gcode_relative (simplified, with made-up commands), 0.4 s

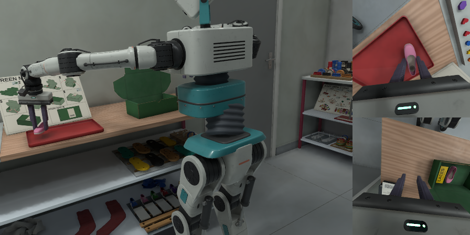R 517 -236 1032, 5 0 -100, 1 100 0, 40. L 522 615 900, 17 1 -99, 49 86 9, 37. Base. Camera -816 770 1253, 80 -54 -28, -57 -82 -6

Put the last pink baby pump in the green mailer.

T2 G91 G1 X0.2 Y0.0 Z43.8 A0.0 B0.0 C0.0 S33.7
